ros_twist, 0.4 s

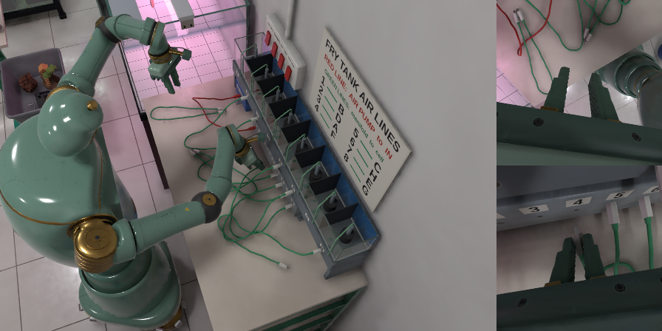R 623 16 48, 51 -20 -84, -1 -98 22, 12. L 396 241 322, 13 -13 -98, -70 -71 0, 26. Base. Camera 275 -717 1351, 20 49 -85, 93 -35 2

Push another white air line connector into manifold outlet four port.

right_twist: {linear: {x: 0.001, y: 0.000, z: -0.006}, angular: {x: 0.00, y: 0.00, z: 0.00}}
right_gripper: {position: 0.000}
left_twist: {linear: {x: 0.000, y: 0.000, z: 0.000}, angular: {x: 0.00, y: 0.00, z: 0.00}}
left_gripper: {position: 0.026}
cmd_vel: {linear: {x: 0.000, y: 0.000}, angular: {z: 0.000}}
